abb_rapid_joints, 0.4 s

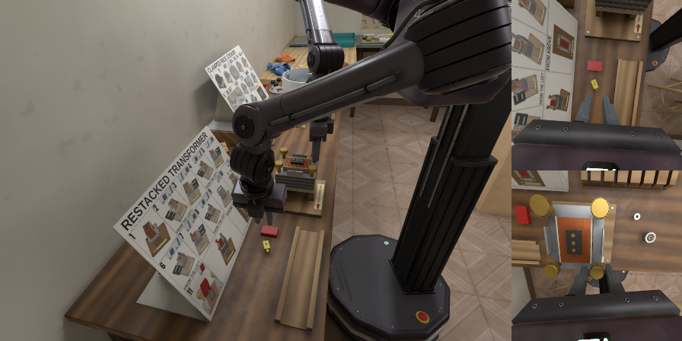R joints 110 3 -123 112 -54 7 23, 350 9 151, 0 0 -100, -14 -99 0, 33. L joints 104 46 -131 84 -54 27 -156, 520 278 142, -7 -25 -96, -96 27 0, 20. Torso joints 790. Base. Camera 514 775 629, 3 -82 -57, -100 0 -6
T_ROB_R: MoveAbsJ [109.6,3.5,-123.2,112.1,-53.9,6.8,23.2], vmax, fine, tool0;
T_ROB_R: g_MoveTo 32.8;
T_ROB_L: MoveAbsJ [104.0,46.2,-130.6,83.7,-54.4,26.6,-156.2], vmax, fine, tool0;
T_ROB_L: g_MoveTo 19.7;
Set_torso [789.8];
Set_base [0.0,0.0,0.0];

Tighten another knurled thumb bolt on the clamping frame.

T_ROB_R: MoveAbsJ [116.1,-0.7,-129.2,113.2,-44.8,10.2,-22.8], vmax, fine, tool0;
T_ROB_L: MoveAbsJ [103.9,46.2,-130.6,83.6,-54.3,26.6,-156.2], vmax, fine, tool0;
Set_base [0.1,0.1,0.0];
